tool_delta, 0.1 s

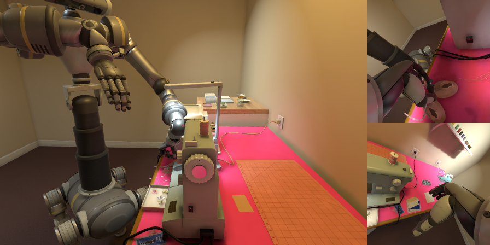R -173 104 523, 0 100 0, 66 0 -75, 81, tips 13 -10 103, 18 89 104, 3 90 105, -11 90 102, -24 88 86. L -72 452 889, 10 99 0, 76 -8 -65, 6, tips 15 -25 91, 15 -51 91, 5 -37 57, -8 -35 51, -18 -34 46. Camera 1246, 0 29 96, 100 1 0

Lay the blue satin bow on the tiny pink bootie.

R500500500 L498500514499502500496t499498498i500503499m500500500r500500500l500500500
